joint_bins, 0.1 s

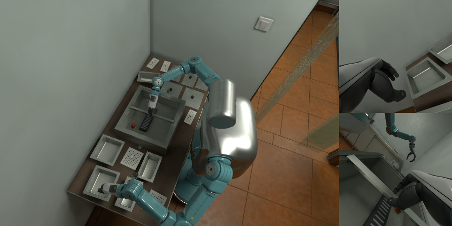R joints 54 63 -67 100 119 -47 -70, 435 -212 132, 6 26 -96, 16 95 27, 5, tips 17 33 124, 15 63 126, 7 45 62. L joints 39 50 -26 105 36 -67 31, 576 337 208, 20 0 -98, -98 0 -20, 41, tips 15 -19 124, 21 -75 126, 4 -75 125. Torso joints 335. Base. Camera 322 548 1426, -1 -52 -86, -99 -11 7

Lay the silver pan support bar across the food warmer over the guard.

128 128 128 128 128 128 127 0 128 128 128 128 128 128 128 128 128 128 128 128 128 128 128 128 109 128 128 128 128 128 128 128 128 128 128 128 128 128
